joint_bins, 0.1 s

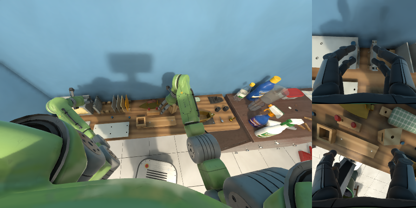R joints -20 -12 84 35 140 130 -153, 499 -16 1026, 2 12 -99, 61 -79 -9, 126, tips 18 -74 147, 18 74 147, -18 74 147, -18 -74 147. L joints 59 3 31 76 55 -91 75, 471 622 1009, 66 21 -72, 28 -96 -2, 40, tips 18 28 146, 18 -28 147, -18 -28 147, -18 28 147. Torso joints 820. Base. Camera 102 14 1653, 54 9 -84, 17 -99 0

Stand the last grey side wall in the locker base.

128 128 128 128 128 128 128 255 128 128 128 128 128 128 128 128 128 128 128 128 124 127 127 128 127 132 129 80 128 128 128 128 128 128 128 128 128 128 128 128 128 128 128 128
